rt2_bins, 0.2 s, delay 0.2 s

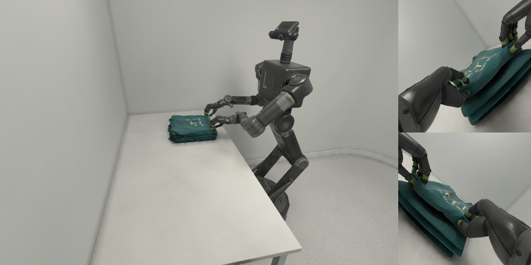R 394 -301 88, 54 20 -82, 77 27 58, 0, tips 24 47 121, 17 62 126, 4 54 123, -13 52 122, -27 54 110. L 394 -107 87, 53 -20 -82, -77 29 -57, 2, tips 17 -45 121, 30 -62 126, 5 -62 126, -13 -58 123, -28 -56 109. Base. Camera 743 1194 784, -16 -86 -48, -98 18 0

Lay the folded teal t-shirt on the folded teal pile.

0 128 128 126 130 123 128 255 128 128 128 128 128 128 128 128 128 128 128 128 128 128 128 127 128 126 126 123 129 255 128 128 128 128 128 128 128 128 128 128 128 128 128 128 128 128 128 128
